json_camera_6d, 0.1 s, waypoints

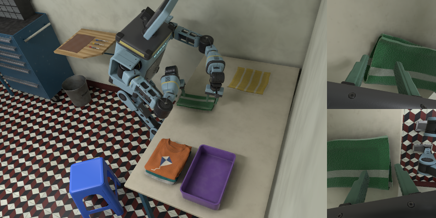R 116 -97 1897, 30 71 64, -92 3 39, 49. L 321 -52 1812, -4 67 74, -97 -21 14, 49. Base. Camera 2118, -13 -70 -70
{"right": {"position": [0.116, -0.097, 1.897], "rotation": [-0.259, 0.705, -0.660, -0.918, 0.033, 0.395], "gripper": 0.049}, "left": {"position": [0.321, -0.052, 1.812], "rotation": [-0.249, 0.713, -0.655, -0.967, -0.214, 0.135], "gripper": 0.049}, "base": [0.000, 0.000, 0.000]}

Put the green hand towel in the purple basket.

{"right": {"position": [0.116, -0.092, 1.900], "rotation": [-0.361, 0.692, -0.625, -0.881, -0.033, 0.473], "gripper": 0.049}, "left": {"position": [0.323, -0.051, 1.817], "rotation": [-0.353, 0.692, -0.630, -0.934, -0.301, 0.193], "gripper": 0.049}, "base": [0.000, 0.000, 0.000]}
